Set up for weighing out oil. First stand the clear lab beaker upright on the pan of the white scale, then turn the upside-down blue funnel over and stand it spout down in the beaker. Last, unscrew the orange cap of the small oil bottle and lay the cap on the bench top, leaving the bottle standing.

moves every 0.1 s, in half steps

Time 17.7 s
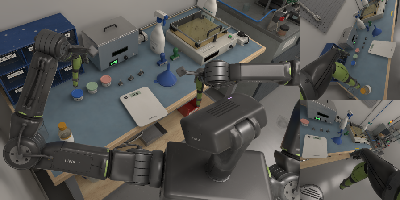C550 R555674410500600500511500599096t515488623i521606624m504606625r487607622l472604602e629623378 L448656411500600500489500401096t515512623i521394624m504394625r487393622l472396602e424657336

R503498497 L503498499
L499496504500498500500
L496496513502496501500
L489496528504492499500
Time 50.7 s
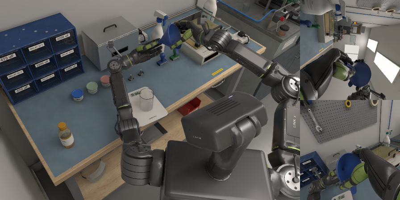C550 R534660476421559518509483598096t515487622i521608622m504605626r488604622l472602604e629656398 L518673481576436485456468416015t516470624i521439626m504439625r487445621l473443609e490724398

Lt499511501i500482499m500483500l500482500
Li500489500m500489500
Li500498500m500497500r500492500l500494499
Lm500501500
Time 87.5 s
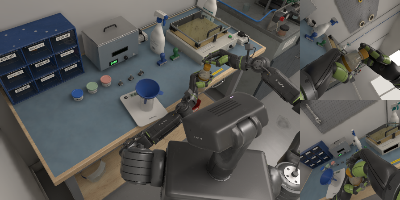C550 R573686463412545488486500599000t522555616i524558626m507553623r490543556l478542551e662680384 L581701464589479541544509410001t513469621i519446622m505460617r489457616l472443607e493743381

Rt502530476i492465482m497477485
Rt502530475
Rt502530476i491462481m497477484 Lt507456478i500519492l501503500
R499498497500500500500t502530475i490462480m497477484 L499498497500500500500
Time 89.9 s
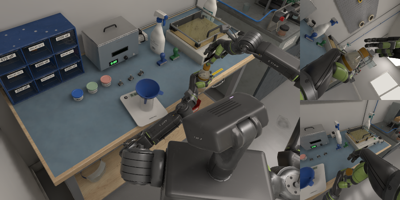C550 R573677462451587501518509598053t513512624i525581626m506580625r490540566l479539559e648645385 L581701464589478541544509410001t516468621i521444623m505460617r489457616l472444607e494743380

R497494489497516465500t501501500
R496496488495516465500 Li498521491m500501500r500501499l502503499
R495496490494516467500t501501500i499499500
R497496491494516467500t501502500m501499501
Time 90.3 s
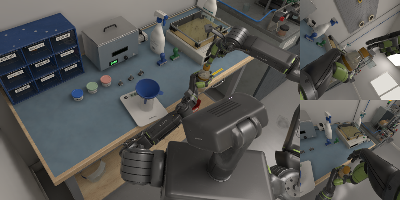C550 R574676461475597502532506595052t514513624i525580626m506580625r490540566l479539559e637636386 L581701464589478541544509410001t516468621i522445623m505459617r489457616l473444607e494743380

R499498491496514467500
R497498491497512472500
R496496492497512478500
R498496493497508484500
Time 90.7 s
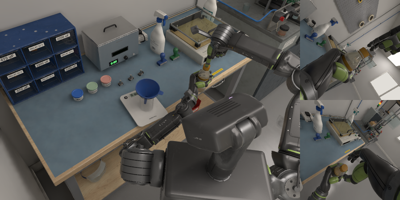C550 R574676459496600501542501591050t515514624i524580626m507579626r490540566l479539559e625632386 L581701464589478541544509410001t516468621i522445623m505459617r489457615l473444607e494743380

R499498496497504489500
Lt503458479m500501499r500500501
hold
hold
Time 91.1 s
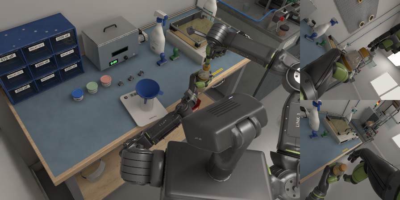C550 R574676459501600499544500590050t515514624i524580626m507579626r490540566l479539559e622631387 L581701464589478541544509410001t516468621i522445623m505460617r488457616l473444607e494743380

R501498496 Lt503458478r500498501
hold
Rt500498501i500502501m500501500
Rt500492501i499509501m499506500r500499506l500499502 Lt503458479i498520492r501503498l500502500
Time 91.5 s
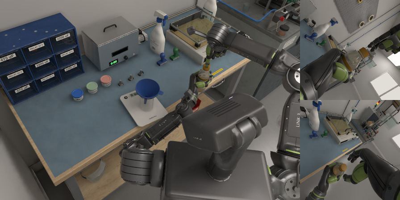C550 R574676459501600499544500590050t515514624i524580626m507579626r490540566l479539559e623631387 L581701464589478541544509410000t516468620i522445623m505460617r488455617l473444607e494743380

Rt500483501i498516501m499515501r499505532l501497517
Rt500478498i497518499m498522500r497529552l498515542
Rt501481497i498517497m498521499r497563547l494550545
Rr498562525l493563527
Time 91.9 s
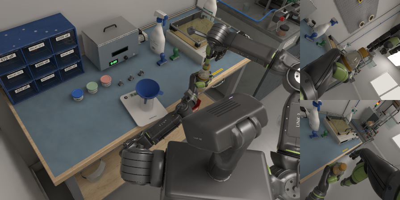C550 R574676459500600499544500590092t515493624i521600626m505600626r487565618l477551601e623631387 L581701464589478541544509410001t515467620i518444623m505459617r489457616l471444607e494743380

Rr500535505l493549504 Lm500502499r499500500l502503499
Rt500498500r501515498l499523493
Ri500501500l500509495
Lr500499501l503503500
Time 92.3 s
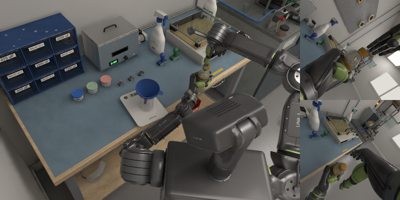C550 R574676459500600499544500590096t515487623i521606624m504606625r488605622l473600605e623631387 L581701464589478541544509410001t515467620i518444623m505459617r488457616l471445607e494743380

Lt503459479r500498502
Rt500503501i500497501m500497500r500497500l499499501
Rt500512501i500484501m500487500r500488500l500489505
R501500498i500484501r500488500
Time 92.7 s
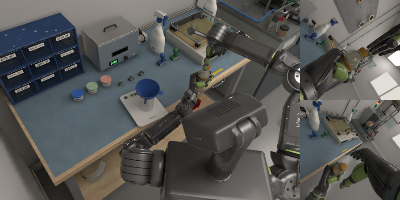C550 R574676459500600499544500590095t515491624i521601625m504602625r488603622l472598606e623631387 L581701464589478541544509410001t515467620i518444623m505459617r488455618l470445608e494743380

R500504500t500513500i500487500m500488500r500488500l500490504
R499506502t500511500i500488500m500488500r500488500l500489501
R499508502498500499500t500513500i500494500m500488500r500488500l500496500
R499510502t500507500i500495500m500489500r500489500l500497499
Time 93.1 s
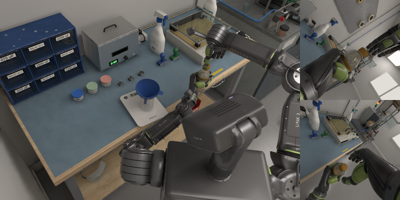C550 R574678460501600499544501590062t515507624i521583625m504585625r488586622l473583610e622632387 L581701464589478541544509410001t515467620i518444623m505459617r488455618l470445608e494743380

R497512501498500499500t500505500i500496500m500495500r500495500l500499500
R497512501498500499500t500504500i500495500m500495500r500495500l500495500
R499512502i500495500m500496500r500495500l500494500 Li501522491m500501499r500501499l504504499
R499512502t500504500i500496500l500496500
